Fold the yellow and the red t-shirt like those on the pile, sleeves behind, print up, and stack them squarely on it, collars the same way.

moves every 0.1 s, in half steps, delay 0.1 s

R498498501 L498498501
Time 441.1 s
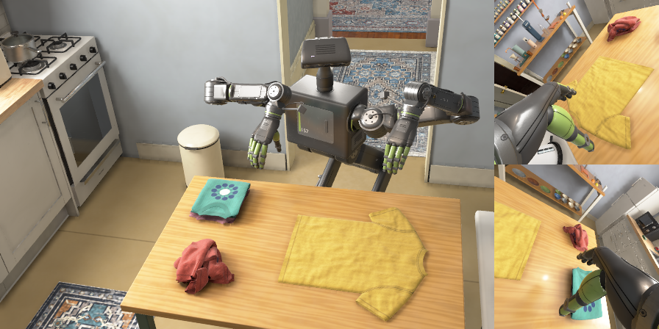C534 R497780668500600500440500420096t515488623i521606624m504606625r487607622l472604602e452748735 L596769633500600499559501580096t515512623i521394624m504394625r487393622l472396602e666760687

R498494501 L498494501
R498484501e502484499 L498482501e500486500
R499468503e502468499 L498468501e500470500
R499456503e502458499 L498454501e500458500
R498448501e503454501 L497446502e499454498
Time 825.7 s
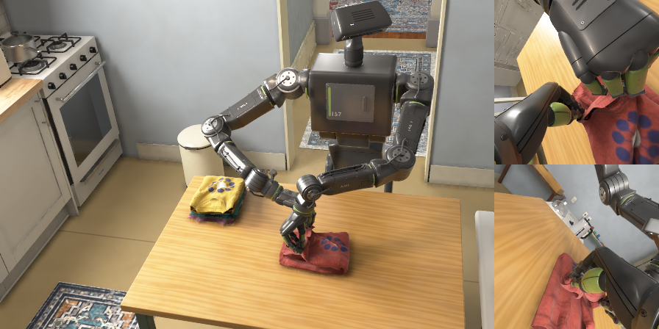C534 R525818624531591473591463479000t512540625i521551626m502551626r487547622l472549609e451770703 L516818595531591474591463479000t514453624i523450626m504452626r487453622l472451610e595762620

R487510506497500499500 L481510508497500499500e471488508
R486512507 L482510505e472490509
R487512506 L483512507497498499500
R486510505499498498500 L486512507
R486510505 L484512508
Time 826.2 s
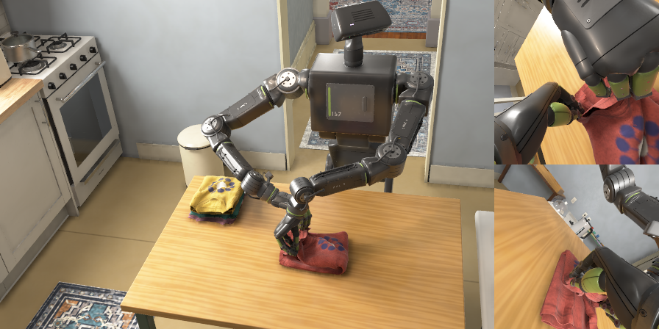C534 R521822626532591472590462479000t512540625i521551626m502551626r487547622l472549609e451771706 L511821596532590472590462480000t514453624i523450626m504452626r487453622l472451610e589760623

R486510507 L483510507
R484512508 L483510507
R486510507 L486510507
R492504503 L492504506
R498500501
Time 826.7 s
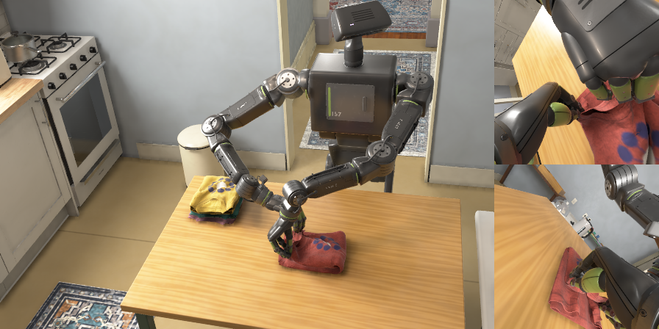C534 R517825627533590472590461481000t512540625i521551626m502551626r487547622l472549609e451772709 L506825597532590472590462480000t514453624i523450626m504452626r487453622l472451610e583761627

hold
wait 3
L504498502
hold
hold
R506498501501502504500 L499498503501502504500
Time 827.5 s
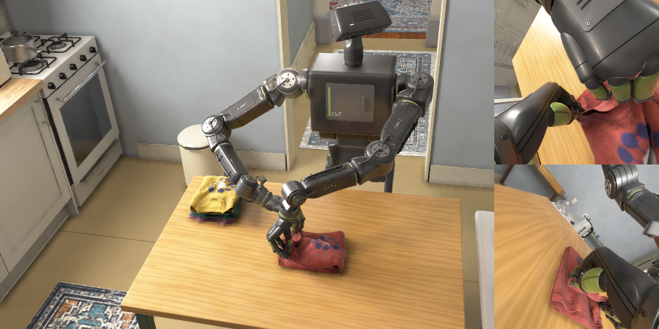C534 R516825627533590472590461481000t512540625i521551626m502551626r487547622l472549609e451772709 L506825597532590472590462480000t514453624i523450626m504452626r487453622l472451610e582761627

R507498500501502509500 L495496503503502508500
R509498499501502509500 L495496503503502508500
R510496500503502508500 L496498505501500509500
R510498500504502509500 L495498506501500509500
R509498499502502511500 L495498506503502508500e502498499
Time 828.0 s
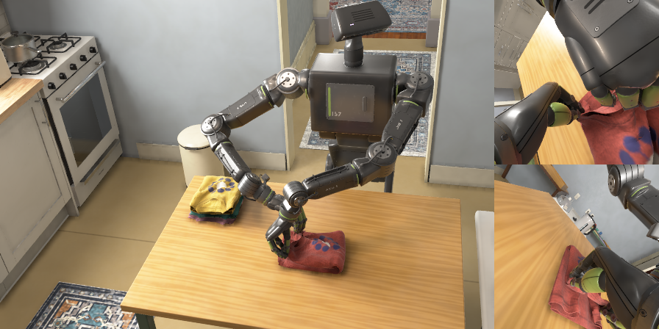C534 R517825627527592473592467478000t512540625i521551626m502551626r487547622l472549609e450771708 L504825598527593473592467479000t514453624i523450626m504452626r487453622l472451610e584763627

R509496499501502509500 L493496505504502509500e502494496
R507498500503502508500 L495496503501502509500e502496496
R506498501 L498498504502502506500
hold
hold
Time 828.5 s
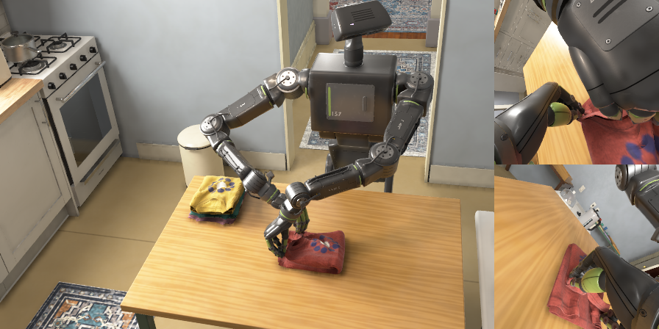C534 R518826626520595475594474476000t512540625i521551626m502551626r487547622l472549609e450769705 L502825599519595475594474476000t514453624i523450626m504452626r487453622l472451610e585762626

hold
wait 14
Rt506532486i498484493m502491495r500501500l500501500 Lt504474488i496517493m501507496r500499500l500499500
R502498503501500502500t505516494i499497498m501502498r499511501l498509502 L501496502501500502500t503491495i499504498m500494500r499489501l499494501
R501496502502500503500t503490499i500516501m501517500r499521501l498521502 Lt501517501i500486501m499483501r498475501l498477501
Rt503476499i500527499m500525499r500528501l500528500 L504494502501500502500t502528501i498474501m499472500r500471500l500470500
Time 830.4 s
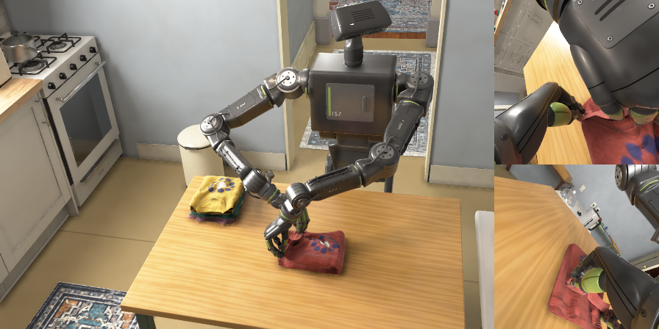C534 R518826627519595475594475476000t512541625i521553626m502554626r487552622l471554610e450769705 L501826599519595476594475476000t514452624i524449626m504449625r487448623l471448610e585762626

R501494502501500502500t503472500i499526499m502522500r501519500 L504494502502500503500m500476501r501482499
R499494503t501479499i499518498m502514499r501508499l502510499 L501494502t500522500i498486499m501488499r502492499
R499494503502500503500t500492500i500506500m501506500r500506498l501506499 L501494502501500502500t499511499i499492499m501494499r501495499l501495499
R498494501t500498500m500502500r500505499 L501492502501500502500i499495499
R497492502503502505500i500499500 L501490502503502505500m500497500
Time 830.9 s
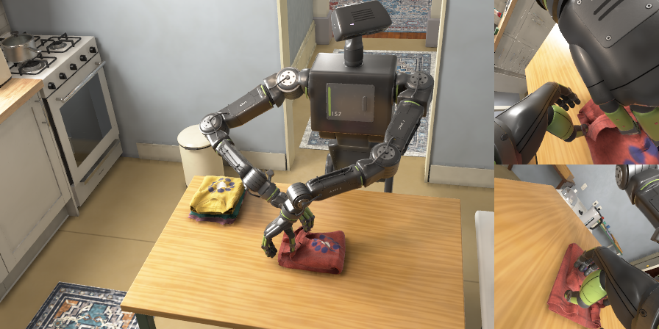C534 R518825627517596477594477476052t515513624i521581625m504580625r487577622l472580610e449768705 L501825599517596477594477476046t515484624i521423626m504423625r487422622l472419610e586762625

R495490503506502505500t500501500i500499500 L501488502506502505500
R493488505506502505500i500499500 L501488502506500505500
R491486504506502505500 L499486503506500505500e499492496
R491484504506500505500e494484492 L499484503506502505500e502486496
R492482503506500505500 L501482502507502507500e504490495
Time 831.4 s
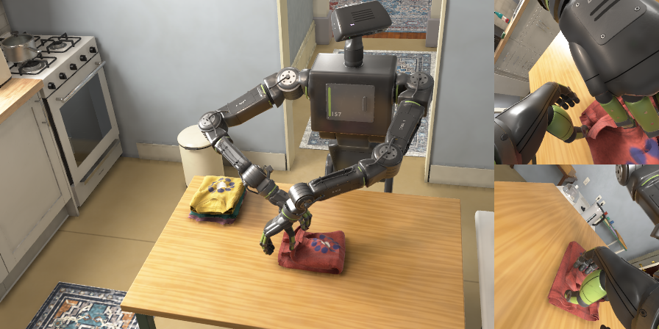C534 R515822628512598482595483473051t515514625i521579625m504580625r487580622l472582609e449765704 L500822599512598482595483473049t515485624i521421625m504421625r487420621l472418609e587762624

R494482502507502507500 L503482501507500507500e504492495
R495484503507502507500 L504484499507500507500e509494496
R496482501507500507500 L506482501506502508500e512494492
R496482501507500507500 L508480502506500508500e512496489
R496480501506502508500 L508478502507500507500e512496492
